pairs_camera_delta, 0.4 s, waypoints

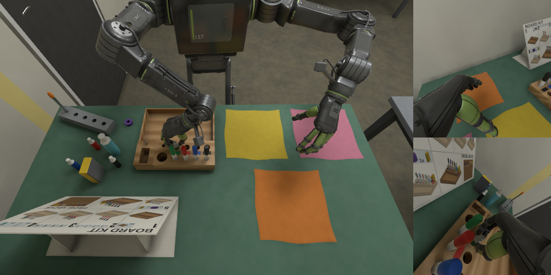R -118 22 773, -3 49 87, -100 2 -5, 18, tips 15 30 124, 24 62 126, 6 63 125, -10 42 57, -22 41 51. L 291 -14 650, -44 43 79, 8 -85 51, 96, tips 15 12 123, 21 -106 124, 4 -106 125, -13 -107 122, -28 -104 102. Base. Camera 760, -2 -51 -86

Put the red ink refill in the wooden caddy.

R: position x=+0 y=+0 z=+0 rotation rx=-0.1 ry=+0.1 rz=+0.0 grip=+2 thumb thumb_x=+0 thumb_y=+0 thumb_z=+0 index index_x=+0 index_y=+3 index_z=+0 middle middle_x=+0 middle_y=+2 middle_z=+0 ring ring_x=+0 ring_y=-2 ring_z=+5 little little_x=+1 little_y=-1 little_z=+7 | L: position x=+0 y=+0 z=+0 rotation rx=+0.0 ry=+0.1 rz=+0.0 | base forward=+0 left=+0 turn_left=+0.0
